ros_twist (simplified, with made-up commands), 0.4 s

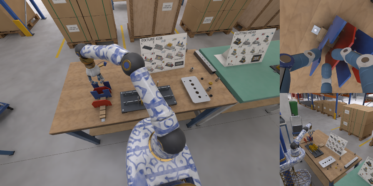R 547 349 129, 0 0 -100, -100 2 0, 21, tips 0 -19 146, 16 9 146, -16 9 146. Base. Camera 9 138 713, 54 -10 -83, -18 -98 0

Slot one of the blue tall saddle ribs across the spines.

twist: {linear: {x: 0.000, y: 0.000, z: -0.069}, angular: {x: 0.00, y: 0.00, z: 0.00}}
gripper: {position: 0.021}
thumb: {thumb_x: 0.000, thumb_y: 0.000, thumb_z: 0.000}
index: {index_x: 0.000, index_y: 0.000, index_z: 0.000}
middle: {middle_x: 0.000, middle_y: 0.000, middle_z: 0.000}
cmd_vel: {linear: {x: 0.000, y: 0.000}, angular: {z: 0.000}}
